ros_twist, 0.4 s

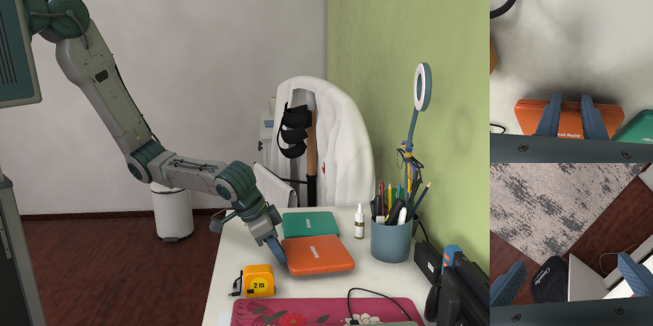R 725 -240 192, 0 0 -100, 0 100 0, 110. L 552 462 27, 26 35 -90, -81 59 0, 23. Camera 1123 -128 515, -72 63 -31, 67 74 -6

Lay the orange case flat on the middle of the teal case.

right_twist: {linear: {x: 0.000, y: 0.000, z: 0.000}, angular: {x: 0.00, y: 0.00, z: 0.00}}
right_gripper: {position: 0.110}
left_twist: {linear: {x: -0.122, y: 0.125, z: 0.045}, angular: {x: -0.02, y: -0.01, z: -0.16}}
left_gripper: {position: 0.000}
